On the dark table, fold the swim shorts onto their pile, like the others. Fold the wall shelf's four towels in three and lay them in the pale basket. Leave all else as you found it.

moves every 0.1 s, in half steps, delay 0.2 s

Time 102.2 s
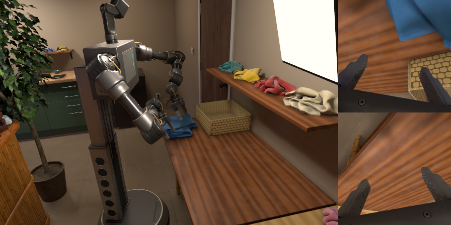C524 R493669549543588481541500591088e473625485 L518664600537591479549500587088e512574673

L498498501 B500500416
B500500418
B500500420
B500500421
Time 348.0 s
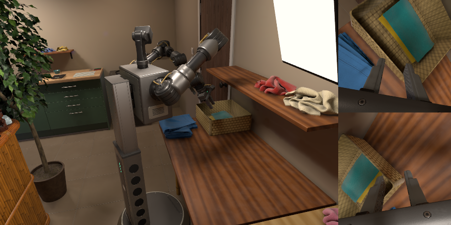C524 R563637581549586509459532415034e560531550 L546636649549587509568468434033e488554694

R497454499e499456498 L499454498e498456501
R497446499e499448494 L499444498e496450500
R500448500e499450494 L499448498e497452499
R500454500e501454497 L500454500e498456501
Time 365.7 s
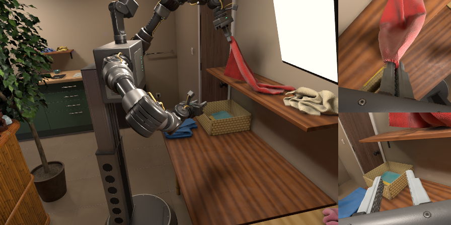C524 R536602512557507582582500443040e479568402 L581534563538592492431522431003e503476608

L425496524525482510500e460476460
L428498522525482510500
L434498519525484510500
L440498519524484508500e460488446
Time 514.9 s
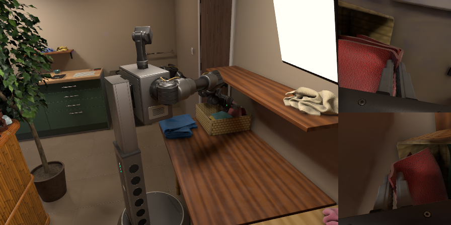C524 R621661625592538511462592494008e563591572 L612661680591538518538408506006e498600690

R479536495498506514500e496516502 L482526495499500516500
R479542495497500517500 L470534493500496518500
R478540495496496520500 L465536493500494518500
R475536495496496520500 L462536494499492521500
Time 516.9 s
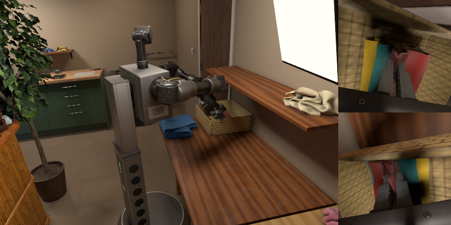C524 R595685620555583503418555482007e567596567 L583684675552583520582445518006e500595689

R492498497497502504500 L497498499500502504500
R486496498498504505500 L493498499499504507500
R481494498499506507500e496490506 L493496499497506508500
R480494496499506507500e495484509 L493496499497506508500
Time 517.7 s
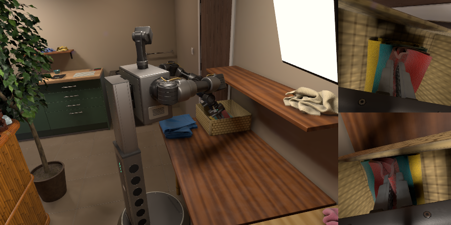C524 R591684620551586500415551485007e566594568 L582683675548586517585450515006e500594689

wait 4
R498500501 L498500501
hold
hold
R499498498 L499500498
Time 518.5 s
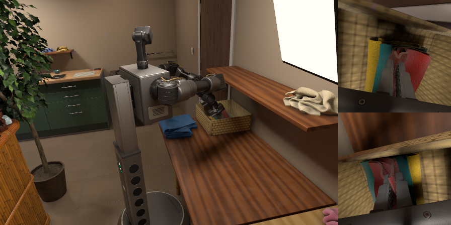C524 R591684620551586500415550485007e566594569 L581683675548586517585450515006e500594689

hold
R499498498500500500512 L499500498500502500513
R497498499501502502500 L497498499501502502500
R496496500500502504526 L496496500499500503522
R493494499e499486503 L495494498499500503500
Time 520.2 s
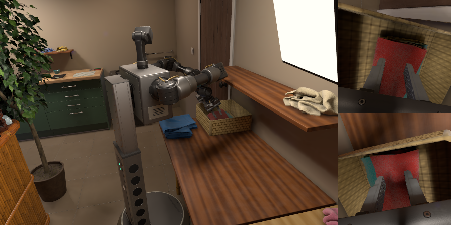C524 R581671618546589503413546485033e566577568 L571671673544589514588454515033e494583695

R463448494504498500500e483436502 L463446494496502497500
R461446493504498500500e479432502 L461446493495502498500
R465454493504498498500e480444501 L468456494
R480476496502498499500 L482476495497502499500
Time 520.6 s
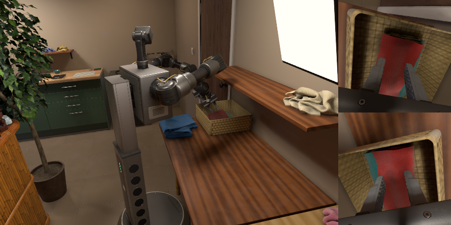C524 R575661617546589506413547485033e564565568 L564661672546588510587453516033e487577700

R495494498
hold
hold
hold
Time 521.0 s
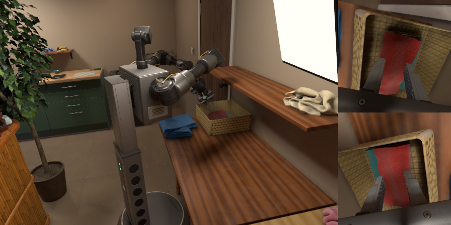C524 R570655616547588508413547485033e562558568 L560655671547588508587453515033e483573702

L497498499
R497498499 L497498499
L497498499
hold
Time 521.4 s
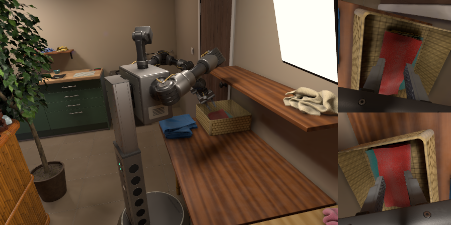C524 R570655616546588508413547485033e562558568 L560655671547588508587453515033e483573702

L500498500
hold
R497498499
R497498499500500500503 L499498498
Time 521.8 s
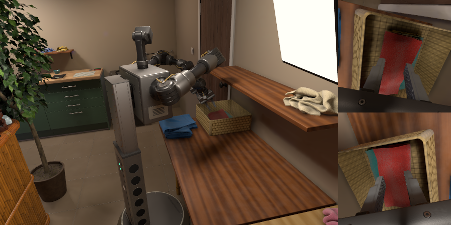C524 R570655616546588508413547484033e562558568 L560655671546588508587453515033e483573702

R496492484495490498500 L493492490505510502500
R496484469489480496505 L488484479512520501500
R492478457487474497500 L484478472516526501500
R491476455486474498503 L483476470516526501500
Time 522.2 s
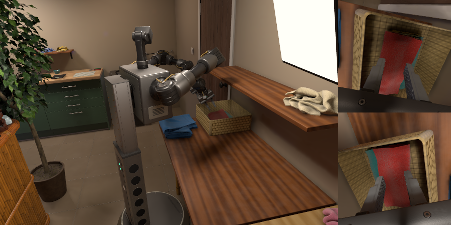C524 R569654615547588508414547482033e562557568 L559654670546588508587453513033e483573702

R491476455485474496500 L482476473514528502500
R492476457485472496503e490460485 L483476475514528502500
R493476459485472496500e492454479 L483478475514528502500
R492476457485472496500 L482476473516528501500
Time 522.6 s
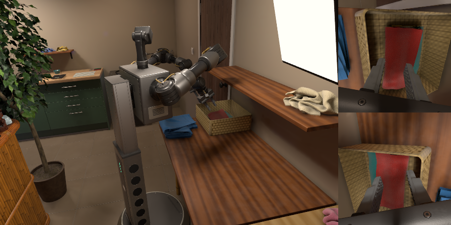C524 R568650606547588508420547463041e563551563 L556649665547588509588453492033e484568701

R491478455485474496500 L481476471516528501500
R491478455485474496505 L483476470514526502503
R492476457485474496500 L484476472515526504500
R490476458485472496503 L482478473515526504500e508468485
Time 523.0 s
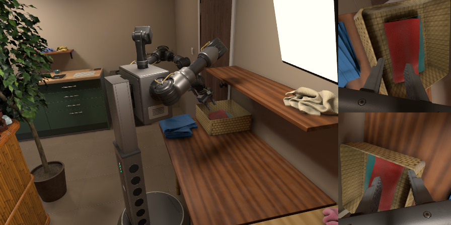C524 R566645598548587509430544443044e562543559 L553645660548587509585456470033e484564699

R492476457485472496500 L482478473514528502500e505466484
R492478457485474496503 L481478471514528502500e505468484
R492478457485474496500 L484476472516528501500e506474486
R491478460485474496500e486464480 L485476474516526501500
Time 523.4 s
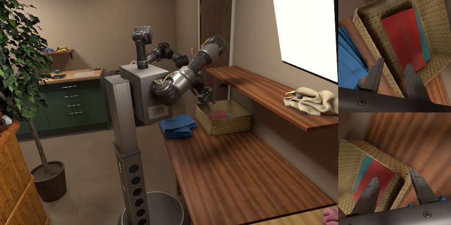C524 R565641589549587509444539427052e562538554 L549640654549587509578461450036e486558696

R496484473490482498500e486470485 L489486483510518502500
L494494492
R499500498
hold
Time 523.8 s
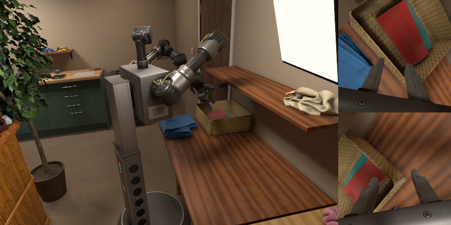C524 R563636582549586509458533415055e560532550 L546636649549586509568468434036e487553694

hold
hold
hold
L502500499
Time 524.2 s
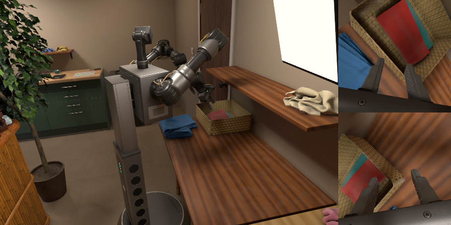C524 R563636582549587509458532415055e560531549 L546636649549587509568468434036e487553694

hold
hold
R502500499
hold
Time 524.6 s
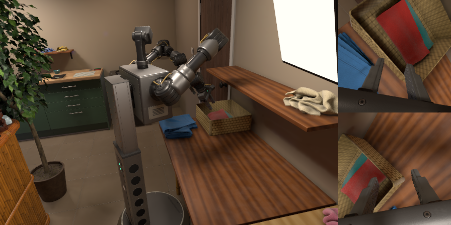C524 R563636582549587509458532415055e560531549 L546636649549587509568468434036e487553694

hold
R500498500 L499498498
R500490500e497488504 L500488500e500488500
R500476500e497474504 L500474500e500474500
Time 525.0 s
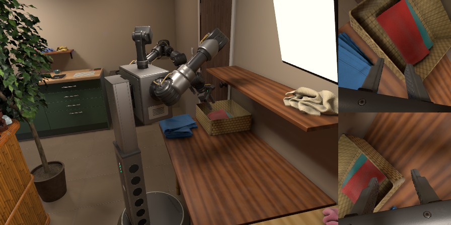C524 R563636581549587509458532415055e560531549 L546636649549587509568468434036e487553693

R500460500e499460503 L500460500e500460500
R497448499e499452498 L497450499e500452500
R499438498e497444495 L499440498e497444499
R500442500e497446495 L500442500e497446499
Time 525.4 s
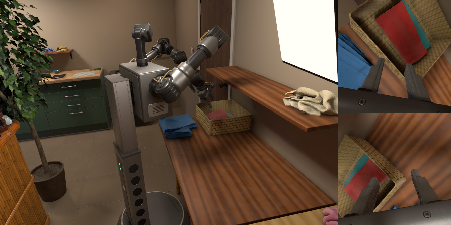C524 R563632582549587509458532415055e560527549 L546632649549587508568468434036e487548693

R500450500e497452499 L500450500e497450499
R500456500e499456503 L500456500e500454500
R500454500e500454500 L500454500e500454500
R500452500e500454500 L500452500e500454500
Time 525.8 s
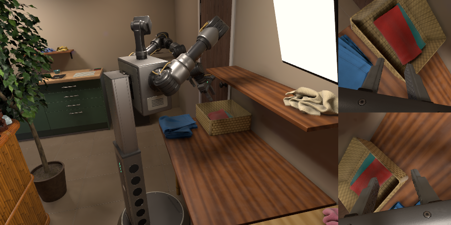C524 R563620582549587509458533415055e560516548 L546620649549587509568468434036e486538693

R500456500e501456502 L500456500e500456500
R500454500e499454503 L500454500e500454500
R500454500e499454503 L500454500e500454500
R500452500e501454502 L500454500e500454500
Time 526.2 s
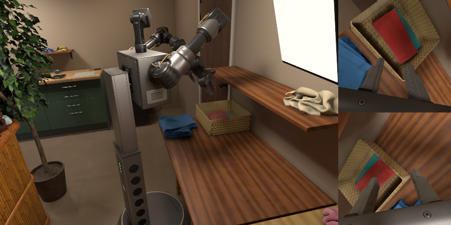C524 R563611582549587509458532415055e560507548 L546611649549587509568468434036e486528693

R499458498e503460505 L500458500e503458501
R500468500e503468510 L500468500e504464500
R502482499 L500482500
hold
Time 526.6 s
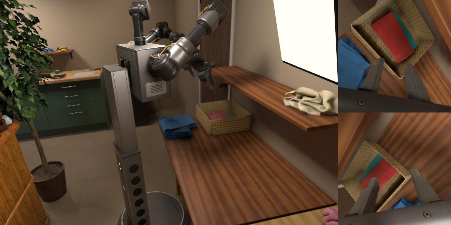C524 R563602582549587509458532415055e560497549 L546602649549587509568468434036e487519693

R500500500
hold
hold
hold
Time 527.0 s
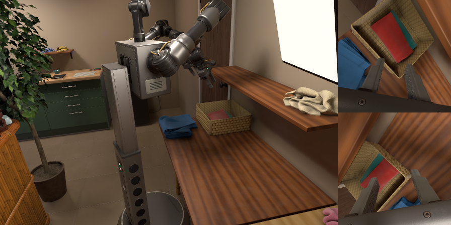C524 R563600582549587509458532415055e560495549 L546600649549587509568468434036e487517693

B499500496
B495500485
B490500470
R499498494 L499498494 B485501456
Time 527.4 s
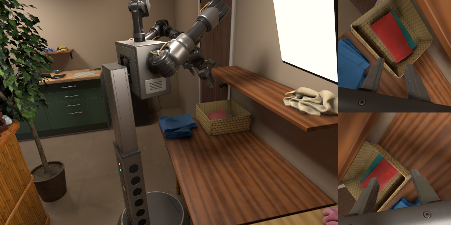C524 R563600581549587509458532415055e560495549 L547600649549587508567468434036e487517693

R497498490 L499496489 B481501444
B478501436
R497498495 B476502429
B475502427
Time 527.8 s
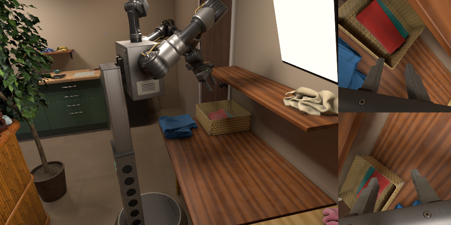C524 R559600561550587502446532422055e553495533 L553600631550587501558468425036e498517685

B475502428
B477502433
B479501440
B483501451
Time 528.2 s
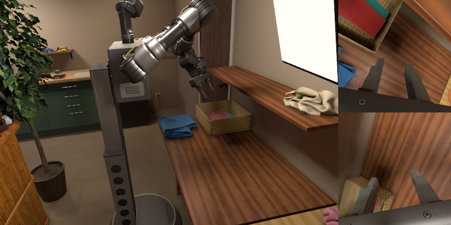C524 R547600532549587491431532436055e536495507 L556600602549587490540468414036e515517667

B487501462
B491501475
R504500504 L503502505
R504500507
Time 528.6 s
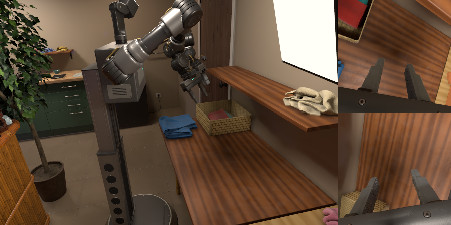C524 R536600516547587484422533446055e519495490 L555600583547587484527468409036e524517652

hold
L502500504
hold
hold
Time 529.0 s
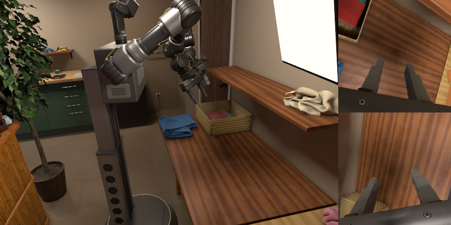C524 R536600516547587484422532447055e517495489 L555600583547587483527468409036e525517650

hold
hold
hold
R522474482493494495503 B500500500
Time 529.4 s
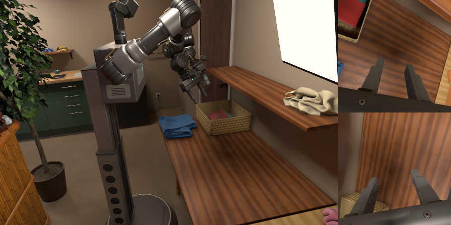C524 R536600516547587484422533447055e518495489 L555600583547587483527468409036e525517651

R544446463483488488505
R557432452479484486500e469458469
R558436451479484484500e462452481
R562438454479484484500e465458479
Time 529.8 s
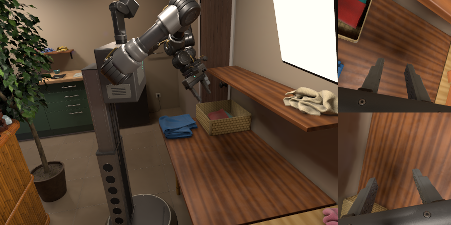C524 R542594511552583480426532440060e516492486 L555600583547587483527468409036e525517651

R564442457479484484505e476474474
R567448460479484486500e486488467
R569454459479484486500
R571458458479484486500
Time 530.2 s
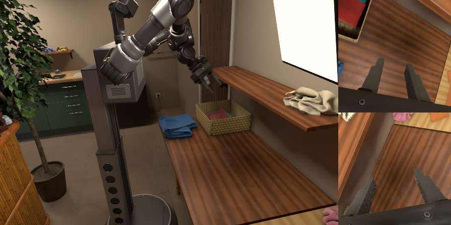C524 R554581502563574476437530428065e509485481 L555600583547587483527468409036e525517651

R571462458479484484505
R572464460479484484500
R576466464481484485500
R580468467481486485500e505514464
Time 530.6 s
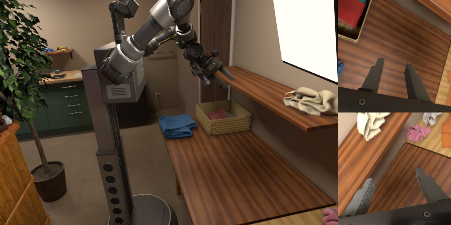C524 R568573494572564473449524418070e509485474 L555600583547587483527468409036e525517651

R583472465481486485504e511524459
R585474469481484485500e516536452
R586478471482484487503e522554436
R590480469481484485500e526570427
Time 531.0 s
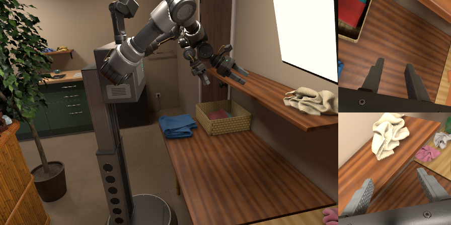C524 R584567487581553473459517410074e510488466 L555600583547587483527468409036e525517651

R585484469482486487500e524578428
R555490480488490490500e515556450
R523498493
R502498504
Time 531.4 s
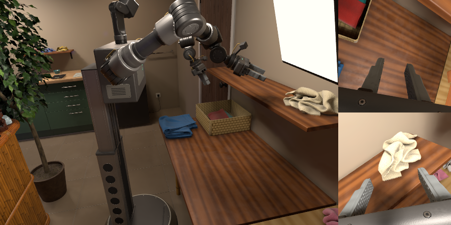C524 R601564481587542475469508405077e515501453 L555600583547587483527468409036e525517651

hold
hold
hold
hold
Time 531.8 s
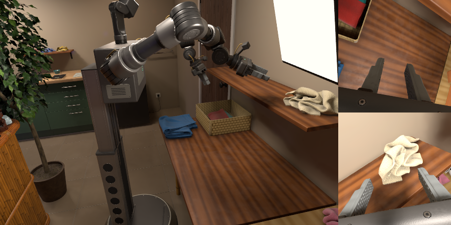C524 R602563481588541476471508405077e515504450 L555600583547587483527468409036e525517651

R504504498
hold
R499500503
hold
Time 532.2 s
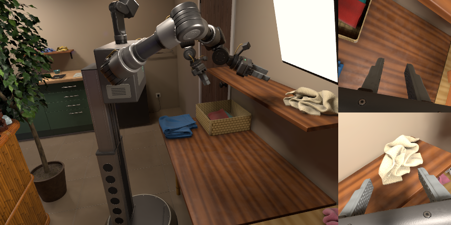C524 R603564481588541476471508405077e515504450 L555600583547587483527468409036e525517651

hold
hold
R513512505511506499493
R527522509522512500486
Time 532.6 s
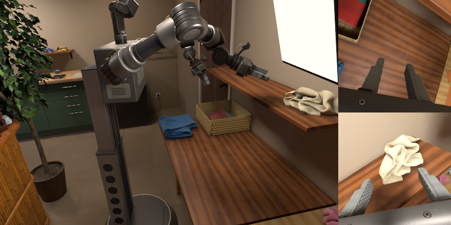C524 R603564481588541476471508405077e515504450 L555600583547587483527468409036e525517651

R536530514527514500500
R537528515527514500489
R534528514527514500500
R533526513527516500493
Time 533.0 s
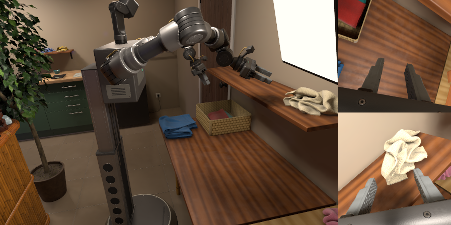C524 R608568483586544476464521409058e518508452 L555600583547587483527468409036e525517651

R531528514527516500500
R532528515528514502494
R533528513527514500500
R534528514529514499493
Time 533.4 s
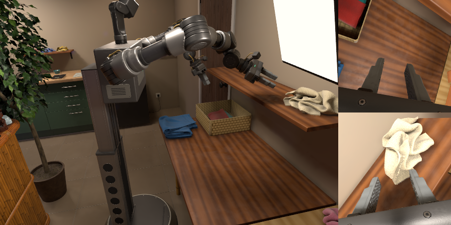C524 R615574486583549475454537419044e523514456 L555600583547587483527468409036e525517651

R534528514529514499500
R534528514527514500493
R533528513527514500500e515526526
R531526514525514501500e513524527
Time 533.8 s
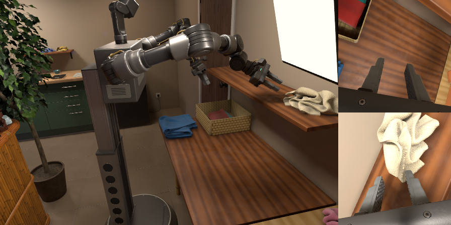C524 R622580488581554477447551433031e526521459 L555600583547587483527468409036e525517651

R520516508518510500500
hold
R500500500
hold
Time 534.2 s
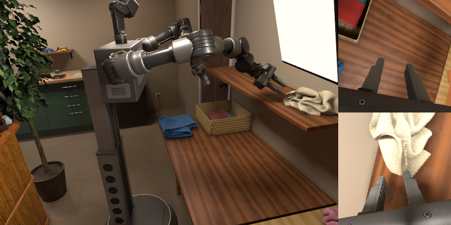C524 R627584491579558479441560446030e529526464 L555600583547587483527468409036e525517651

hold
hold
hold
R499498503
hold
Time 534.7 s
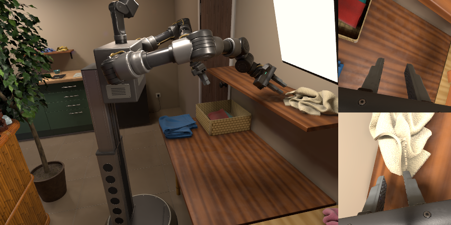C524 R627584490579558479442560446030e529526464 L555600583547587483527468409036e525517651

hold
hold
hold
R504506496
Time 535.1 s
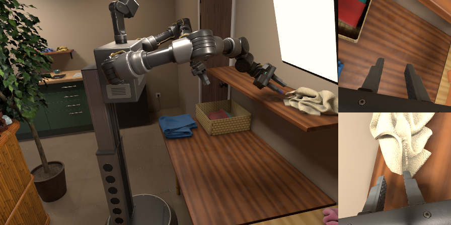C524 R627583491579558479442560446030e529526464 L555600583547587483527468409036e525517651

R508512494
R512514492
R513512494
R513512494
R513514494
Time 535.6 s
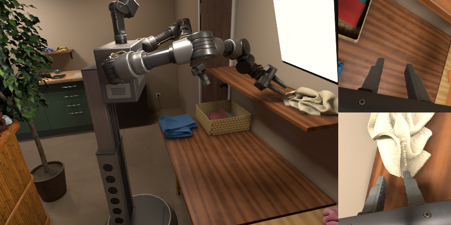C524 R628585490579558479442560445030e529527464 L555600583547587483527468409036e525517651

R515512495
R515512495
R516510496
R515510499
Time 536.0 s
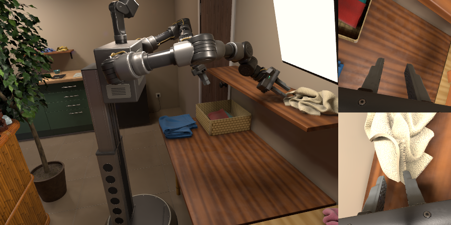C524 R631588489579558479441560445030e530530465 L555600583547587483527468409036e525517651

R511506499
hold
hold
hold
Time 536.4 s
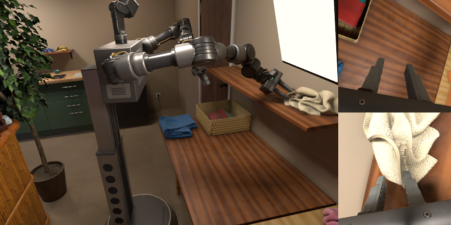C524 R634590488579558479441560445030e531532467 L555600583547587483527468409036e525517651

hold
hold
hold
R499500498
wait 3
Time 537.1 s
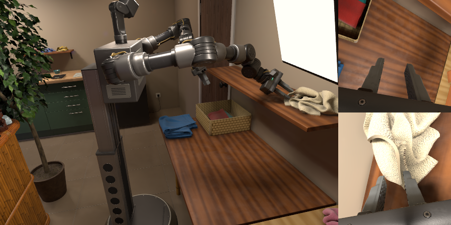C524 R634590488579558479442560445030e531532467 L555600583547587483527468409036e525517651

R500498500500500500493
hold
hold
hold
R498500501500500500496
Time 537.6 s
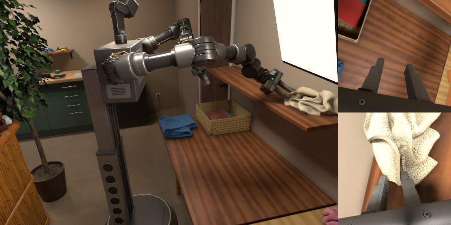C524 R634590488579558479442560446023e531532467 L555600583547587483527468409036e525517651

hold
hold
hold
R500500500500500500495
hold
